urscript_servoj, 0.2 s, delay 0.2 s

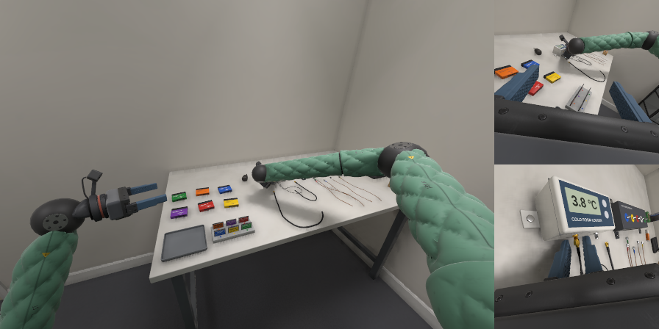R joints 99 43 -115 95 -141 85 44, 941 -378 35, 55 -62 -56, 6 -64 76, 19. L joints 22 25 0 133 -99 67 -9, 644 150 227, 44 -90 -8, -88 -44 14, 110. Torso joints 529. Camera 152 -21 522, 89 -21 -41, -23 -97 0
servoj([1.7233, 0.7492, -2.0139, 1.6624, -2.4559, 1.4913, 0.7697]) # right
rq_move(210) # right
servoj([0.3902, 0.4424, -0.0077, 2.3226, -1.7221, 1.1673, -0.1615]) # left
rq_move(0) # left
set_torso([0.529])

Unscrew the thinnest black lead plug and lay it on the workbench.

servoj([1.6207, 0.9517, -1.7418, 1.6070, -1.8636, 1.0045, 0.6814]) # right
servoj([0.3932, 0.4427, -0.0082, 2.3215, -1.7223, 1.1682, -0.1589]) # left
set_torso([0.527])
